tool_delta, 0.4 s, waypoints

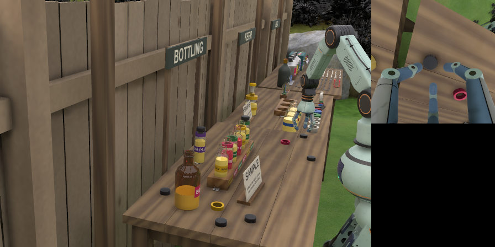R 657 687 2227, 0 100 -1, -46 -1 -89, 50, tips 0 -33 147, 28 16 146, -29 17 147. Base. Camera 743, 1 30 96, 100 -4 0

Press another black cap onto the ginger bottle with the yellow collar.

R504495502501500499501t500500500i500500500m500500500 B500500500
